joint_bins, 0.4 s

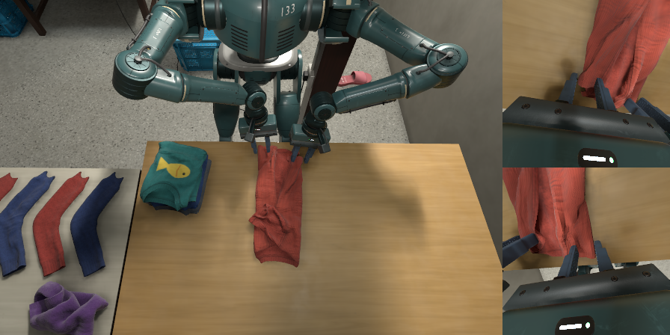R joints 101 15 -117 123 -112 60 -66, 347 6 24, 25 16 -96, 4 -99 -15, 31. L joints 96 46 -115 129 -115 62 -91, 381 129 24, 26 -15 -95, -4 -99 15, 33. Torso joints 329. Base. Camera 817 -41 859, -43 2 -90, 0 100 2

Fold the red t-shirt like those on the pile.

126 127 127 126 126 127 128 72 125 127 127 126 125 127 129 77 128 128 128 128
